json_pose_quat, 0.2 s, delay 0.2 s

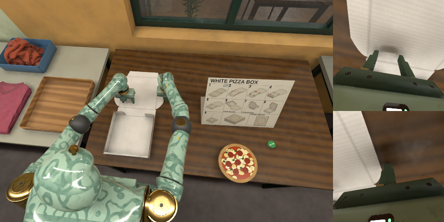R 675 -191 24, 0 0 -100, 0 -100 0, 0. L 640 51 28, -2 0 -100, 0 -100 0, 55. Base. Camera 139 -273 997, 42 7 -90, 10 -99 -3
{"right": {"position": [0.675, -0.191, 0.024], "rotation": [0.000, -1.000, 0.001, 0.001], "gripper": 0.000}, "left": {"position": [0.640, 0.051, 0.028], "rotation": [0.001, -1.000, -0.002, 0.009], "gripper": 0.055}, "base": [0.000, 0.000, 0.000]}

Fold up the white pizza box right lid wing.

{"right": {"position": [0.676, -0.172, 0.011], "rotation": [-0.002, -1.000, -0.001, -0.006]}, "left": {"position": [0.641, 0.048, 0.007], "rotation": [0.002, -1.000, -0.003, 0.003]}}
